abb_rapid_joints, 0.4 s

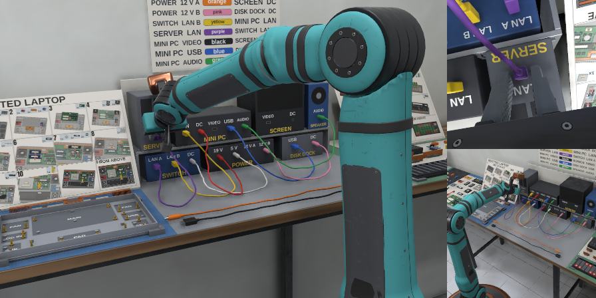R joints -13 -1 109 -44 20 50, 810 117 144, 85 -5 -52, 5 100 -1, 23. Camera -426 499 415, 88 -42 -24, -44 -90 -4
MoveAbsJ [-12.9,-1.1,108.8,-44.1,19.7,50.2], vmax, fine, tool0;
g_MoveTo 22.8;

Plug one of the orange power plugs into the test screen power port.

MoveAbsJ [-13.9,-5.8,110.6,-42.0,23.6,49.1], vmax, fine, tool0;
g_MoveTo 19.8;
